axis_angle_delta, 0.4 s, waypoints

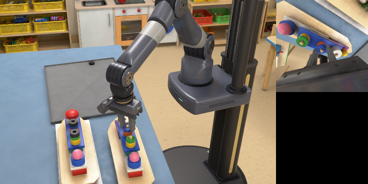R 495 307 149, -13 -10 -99, 59 -80 0, 30. Base. Camera 794 1232 865, -29 -81 -51, -94 34 0

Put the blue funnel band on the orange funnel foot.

position: 0.0 0.0 0.0; rotation: -0.17 0.98 -0.04 0.1; gripper: 4.5
base: 0.0 0.0 0.0
